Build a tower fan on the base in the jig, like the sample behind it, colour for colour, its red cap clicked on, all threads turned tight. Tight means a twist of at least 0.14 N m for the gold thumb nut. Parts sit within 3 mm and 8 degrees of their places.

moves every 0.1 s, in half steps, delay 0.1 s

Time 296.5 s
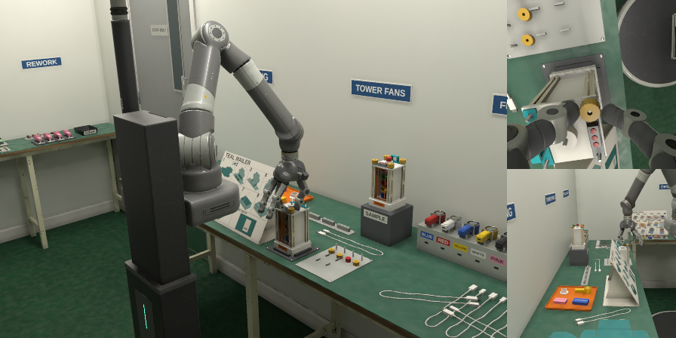C518 R525670671500600500415500447023t500475676i530603673m500521678r470602672e463525675

R500500500502396501500t500501500i500506496m500501500r500506497
R500498500502396501500i500514491r500514492
R501498498500414500500t500501500i500516489r500516490
R500500500500456500500t500499500i500514490r500513491
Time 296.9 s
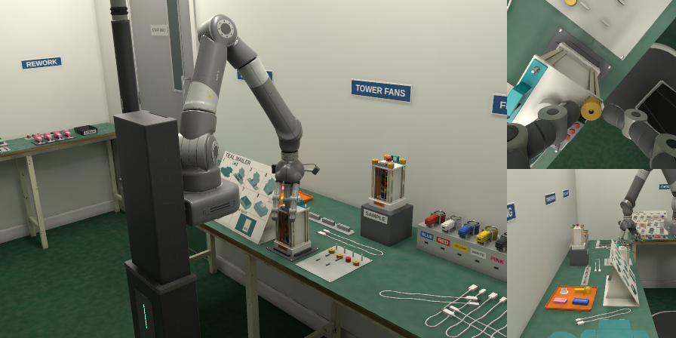C518 R526670671500600500478500402023t500476676i530612667m500522678r470612667e470520665

R499500502500488500500t500499500i500509493r500509493
Rr500505496
Rr500502498
Rt500505500i500502498m500496500r500502498
R500500500500502500500
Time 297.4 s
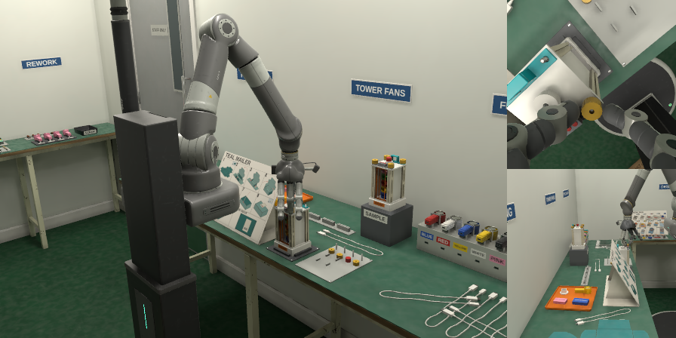C518 R525670671500600500490500400024t500475676i530623659m500522678r470623658e471519663

R500500500500518500500t500505500m500496500
R501500498500558500500t500501499m500498499
R498500499500592500500t500504498i500496503m500493497r500496503
R500500500500602500500t500507497i500493506m500488496r500493506
